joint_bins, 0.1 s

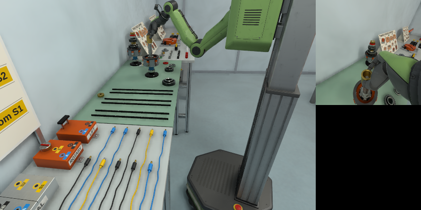R joints 41 8 106 -103 51, 639 -206 1069, 32 34 -88, 72 -69 0, 19, tips 16 24 124, 16 69 125, 7 45 63, -10 43 56. Torso joints 706. Base. Camera 16 907 1303, 40 -76 -51, -90 -44 -4

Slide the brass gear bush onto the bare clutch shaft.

124 128 128 132 129 9 128 128 128 128 128 128 128 128 128 128 128 128 128 128 128 128
